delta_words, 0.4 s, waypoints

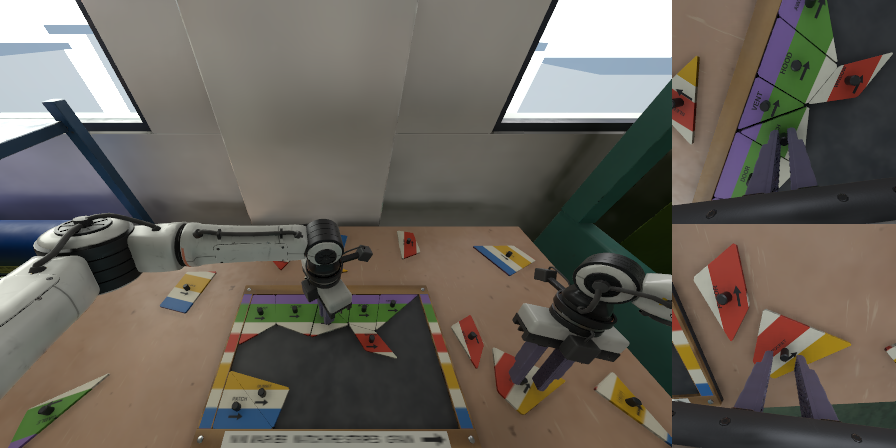R 383 528 126, -6 96 -26, 97 0 -26, 31. L -22 531 258, 0 100 0, 51 0 -86, 12. Base. Head 0 42. Camera 564, 0 67 74, 100 0 0

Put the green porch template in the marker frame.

R down 11 tipaway 0 L left 1 down 4 away 4 close 12 B500500500
